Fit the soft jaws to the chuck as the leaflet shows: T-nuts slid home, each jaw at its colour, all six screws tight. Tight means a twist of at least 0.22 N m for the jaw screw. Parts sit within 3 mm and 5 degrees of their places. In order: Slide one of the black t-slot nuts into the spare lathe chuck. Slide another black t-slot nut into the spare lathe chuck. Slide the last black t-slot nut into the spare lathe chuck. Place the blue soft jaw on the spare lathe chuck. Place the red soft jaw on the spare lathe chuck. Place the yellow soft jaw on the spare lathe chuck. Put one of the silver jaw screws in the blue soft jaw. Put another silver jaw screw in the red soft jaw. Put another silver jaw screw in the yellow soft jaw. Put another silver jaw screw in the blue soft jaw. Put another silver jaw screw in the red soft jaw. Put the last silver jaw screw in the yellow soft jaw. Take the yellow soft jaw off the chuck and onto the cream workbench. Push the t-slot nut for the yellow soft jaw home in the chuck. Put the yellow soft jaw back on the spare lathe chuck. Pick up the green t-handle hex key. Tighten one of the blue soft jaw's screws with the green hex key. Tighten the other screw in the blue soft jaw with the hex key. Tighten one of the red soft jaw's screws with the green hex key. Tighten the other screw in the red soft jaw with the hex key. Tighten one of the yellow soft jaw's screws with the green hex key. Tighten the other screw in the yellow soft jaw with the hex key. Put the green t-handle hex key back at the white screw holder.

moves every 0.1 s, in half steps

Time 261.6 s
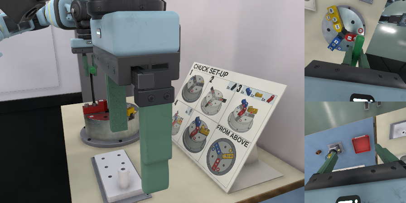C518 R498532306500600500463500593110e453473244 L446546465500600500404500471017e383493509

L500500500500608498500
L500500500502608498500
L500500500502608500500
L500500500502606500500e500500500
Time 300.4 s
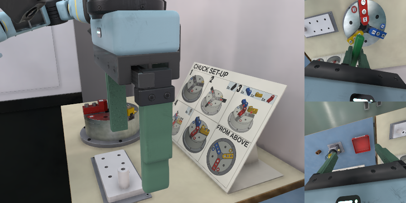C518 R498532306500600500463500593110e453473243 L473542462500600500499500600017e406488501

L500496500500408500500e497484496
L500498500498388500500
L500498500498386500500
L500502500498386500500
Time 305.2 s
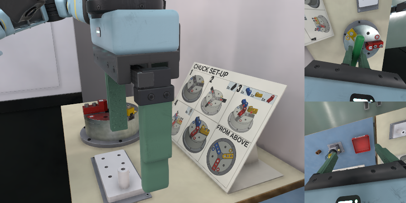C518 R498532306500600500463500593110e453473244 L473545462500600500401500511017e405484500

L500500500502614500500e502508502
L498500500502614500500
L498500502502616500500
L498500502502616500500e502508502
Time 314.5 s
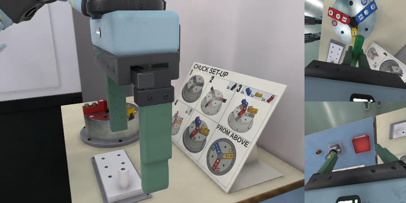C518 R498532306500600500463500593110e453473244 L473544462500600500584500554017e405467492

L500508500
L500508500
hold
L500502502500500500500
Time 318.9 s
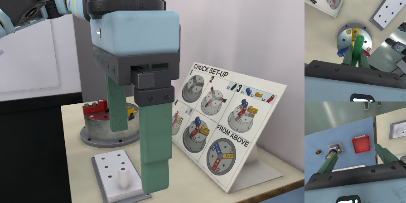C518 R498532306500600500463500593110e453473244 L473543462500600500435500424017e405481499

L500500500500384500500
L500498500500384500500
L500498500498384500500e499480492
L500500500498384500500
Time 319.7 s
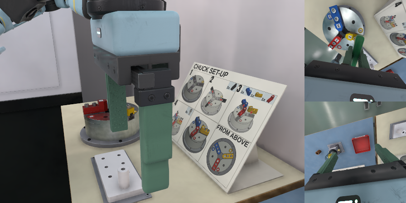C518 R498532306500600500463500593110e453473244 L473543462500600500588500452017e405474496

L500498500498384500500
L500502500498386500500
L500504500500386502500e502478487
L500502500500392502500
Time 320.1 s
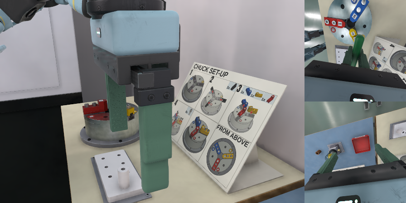C518 R498532306500600500463500593110e453473244 L473544462500600500593500537017e405470494

L500502500500432500500
L500506500
L500508500
L500510500498500500500
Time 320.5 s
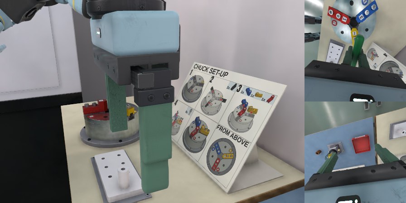C518 R498532306500600500463500593110e453473244 L473545462500600500584500554017e405469494

hold
hold
hold
L500498500502546500500
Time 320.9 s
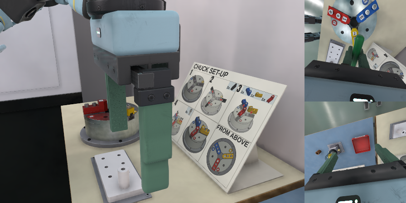C518 R498532306500600500463500593110e453473244 L473546462500600500587500550017e405469494

L500500500502594500500e499514508
L500500502500608498500
L500500502500610500500
L500500500502610500500e499516508
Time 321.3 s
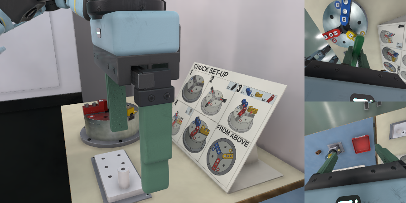C518 R498532306500600500463500593110e453473244 L473546462500600500595500470017e405474496

L500500500502610500500
L500500500502610500500e499514506
L498500502502610500500
L498500502502610500500
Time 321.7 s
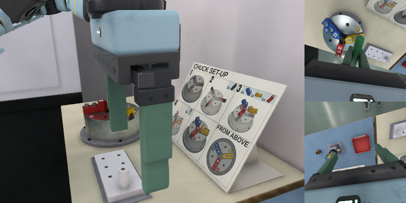C518 R498532306500600500463500593110e453473244 L473546462500600500541500409017e405477498

L500500500502610500500e499512506
L500500500502610500500
L500500500502610500500
L498500500502610500500e500508502
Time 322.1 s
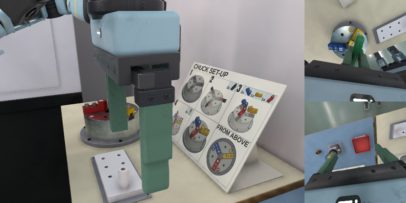C518 R498532306500600500463500593110e453473244 L473546462500600500459500409017e405481499

L498500500502610500500
L498500500502610500500
L498500500502610500500e501510504
L498500500502610502500
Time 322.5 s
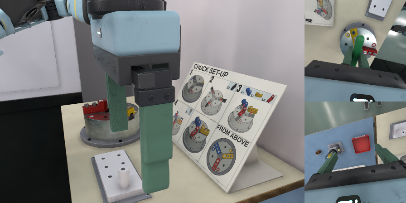C518 R498532306500600500463500593110e453473244 L473546462501600500404501470017e405483500

L498502500502610502500
L498502500502612500500e502510502
L498502502502612500500
L498500502502610502500
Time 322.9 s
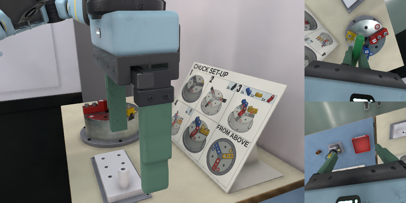C518 R498532306500600500463500593110e453473244 L473546462501600500415501553017e405486501

L498500502502610502500e502508502
L498500502502610500500
L498500500502606500500
L498500500502590502500e506502497
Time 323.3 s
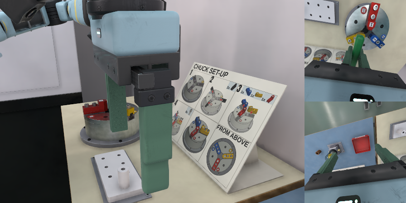C518 R498532306500600500463500593110e453473244 L473546462501600499479501598017e405488501

L500502500502570502500
L498502500502542500500
hold
hold
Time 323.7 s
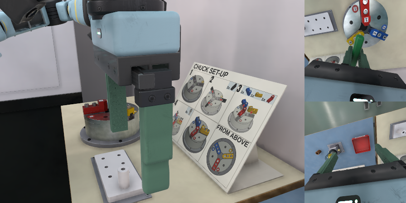C518 R498532306500600500463500593110e453473244 L473546462500600500501500600017e405488501

L500500500500490502500
L500498500500478502500
L498486500500482500500
L498474498500490500500
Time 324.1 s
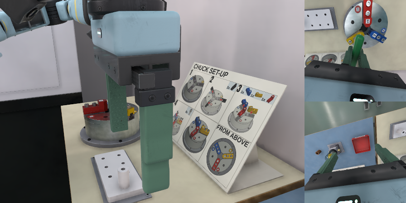C518 R498532306500600500463500593110e453473244 L472544462500600500490500600017e405488501

L501476492500482500500
L503484481500466500500
L506494462500438500500e520480484
L508502444500414500500e530472474
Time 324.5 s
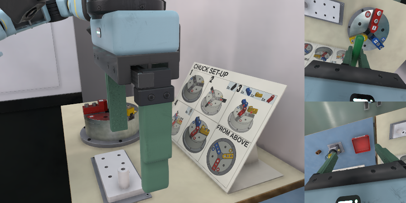C518 R498532306500600500463500593110e453473244 L473542456500600500455500589017e408485499

L510508429498406500500e539470467
L510512419498406500500e544474462
L511518415498408500500e550480459
L511518415500408500500e551484455
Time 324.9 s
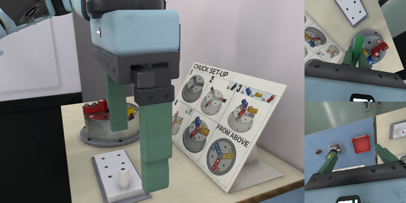C518 R498532306500600500463500593110e453473244 L476545438500600500408500538017e417479491

L511522415498408500500e550486451
L511522415498406500500e547482445
L511524413498406500500
L513522410500404500500
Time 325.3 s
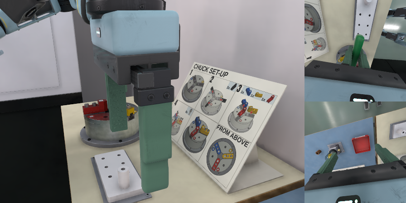C518 R498532306500600500463500593110e453473244 L478550419500600500405500468017e429476478

L512520408500402500500
L512518408500400498500e541482422
L510516409500400498500e536480417
L510514407498398500500e533484413
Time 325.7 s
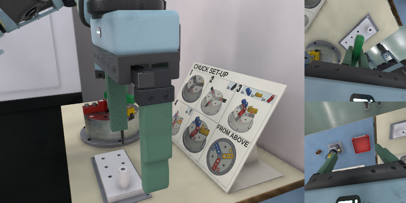C518 R498532306500600500463500593110e453473244 L480554398500600501454500411017e439472460

L511512413498398500500
L511508425500400500500
L508504440500410500500
L503504461498434498500
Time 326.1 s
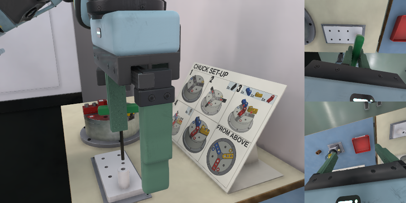C518 R498532306500600500463500593110e453473244 L482556383500600501523501403017e443470443

L502502479498460498500
L501500494500482500500
hold
hold
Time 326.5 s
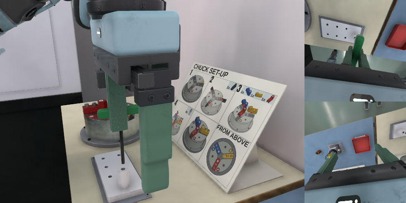C518 R498532306500600500463500593110e453473244 L483556381500600500535500406017e443469440

L500510500
L498518502
L498518502
L500514500
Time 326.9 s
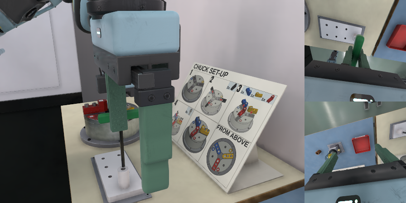C518 R498532306500600500463500593110e453473244 L482560382500600500535500406017e444470440

L498514500
L498512500
L500508500
hold
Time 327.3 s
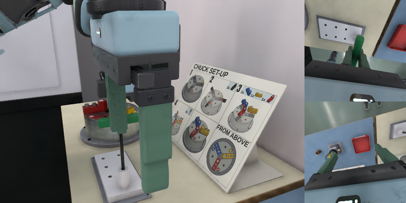C518 R498532306500600500463500593110e453473244 L482562382500600500535500406017e445472440

hold
hold
L500512500
L500528500
L500540500
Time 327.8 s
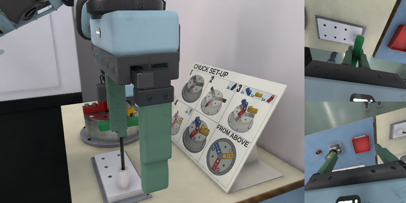C518 R498532306500600500463500593110e453473244 L482565382500600500535500406017e446473439

L500544500
L500534500
L500522500
L500510500
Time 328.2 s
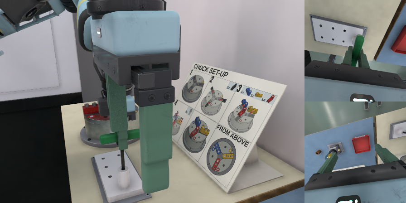C518 R498532306500600500463500593110e453473244 L482573382500600500534500406017e447477438

hold
hold
L500500500500500500515
L500500500500500500511
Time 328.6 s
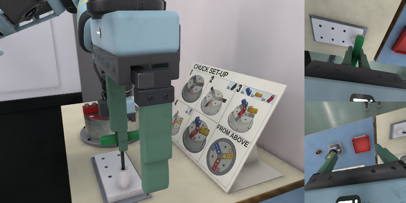C518 R498532306500600500463500593110e453473244 L482573382500600500534500406024e447478438

hold
hold
L502500500500500500503
hold
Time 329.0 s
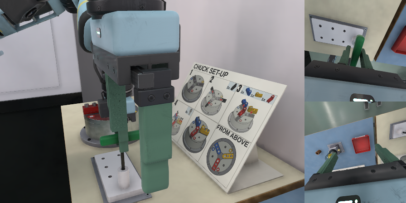C518 R498532306500600500463500593110e453473244 L482573382500600500534500406031e447478438

L500496500500500500506
L498486500
L498472500500500500513
L500448500
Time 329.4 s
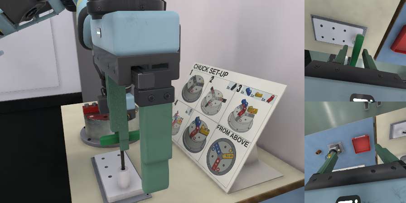C518 R498532306500600500463500593110e453473244 L482570382500600500534500406050e447476438

L500426500500500500510
L498418500e477454508
L498422500
L500440500
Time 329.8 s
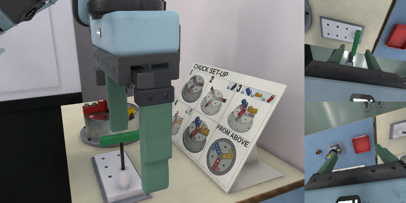C518 R498532306500600500463500593110e453473244 L482553382500600500535500406060e442467440

L500464500
L500484500
hold
hold
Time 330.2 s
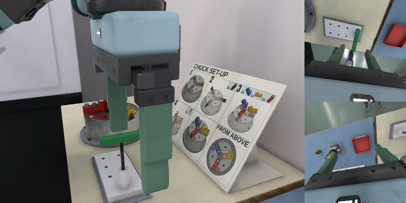C518 R498532306500600500463500593110e453473244 L482548382500600500535500406060e441465441

hold
hold
hold
hold
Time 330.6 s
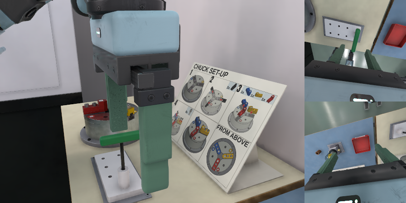C518 R498532306500600500463500593110e453473244 L482548382500600500535500406060e441465441

hold
hold
hold
hold
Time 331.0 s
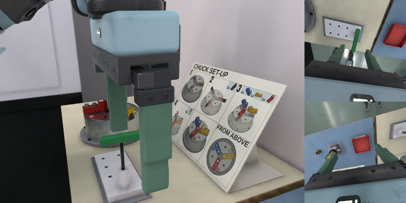C518 R498532306500600500463500593110e453473244 L482548382500600500535500406060e441465441

done
